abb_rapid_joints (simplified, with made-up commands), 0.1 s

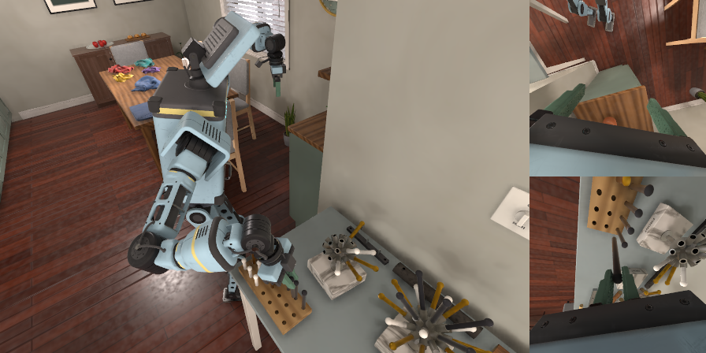R joints -36 57 64 116 71 -87 24, 277 -616 1043, 40 -10 -91, 47 88 11, 16. L joints -12 128 40 120 126 -82 48, 340 291 1217, 0 0 -100, 0 100 0, 110. Torso joints 509. Base. Camera 215 -1002 1742, 2 77 -64, 100 -7 -6
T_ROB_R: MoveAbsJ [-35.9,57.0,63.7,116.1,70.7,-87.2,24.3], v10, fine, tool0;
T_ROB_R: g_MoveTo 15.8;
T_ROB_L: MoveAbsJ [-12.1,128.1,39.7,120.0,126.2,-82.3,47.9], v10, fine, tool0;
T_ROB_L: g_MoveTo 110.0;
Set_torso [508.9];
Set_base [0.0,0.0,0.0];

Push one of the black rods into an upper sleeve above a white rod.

T_ROB_R: MoveAbsJ [-32.6,58.4,65.9,113.4,78.3,-87.9,22.9], v200, fine, tool0;
T_ROB_R: g_MoveTo 0.0;
T_ROB_L: MoveAbsJ [-12.2,128.2,39.6,119.9,126.2,-82.3,47.9], v20, fine, tool0;
Set_base [0.0,0.1,0.0];
